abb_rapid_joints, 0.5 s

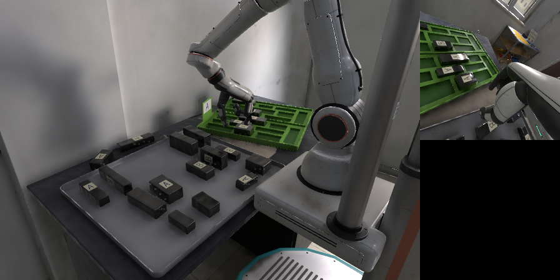R joints -6 14 115 -56 95 117, 466 -72 111, 1 -1 -100, -60 -80 0, 38, tips 22 26 176, 21 108 178, 9 62 105, -14 58 93, -30 55 84. Torso joints 427. Camera -193 732 573, 62 -63 -46, -71 -70 0
MoveAbsJ [-6.1,14.5,114.6,-55.6,94.8,116.9], vmax, fine, tool0;
g_MoveTo 37.9;
Set_thumb [21.5,25.5,176.4];
Set_index [21.1,107.9,178.1];
Set_middle [8.6,61.6,105.2];
Set_ring [-13.9,57.6,93.4];
Set_little [-30.4,55.2,84.0];
Set_torso [427.1];

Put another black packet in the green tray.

MoveAbsJ [-7.1,18.5,108.2,-42.8,109.3,134.7], vmax, fine, tool0;
g_MoveTo 38.6;
Set_thumb [21.5,25.8,176.4];
Set_index [21.0,107.6,178.0];
Set_middle [8.3,61.7,105.2];
Set_ring [-13.9,56.7,93.4];
Set_little [-30.1,55.3,84.2];
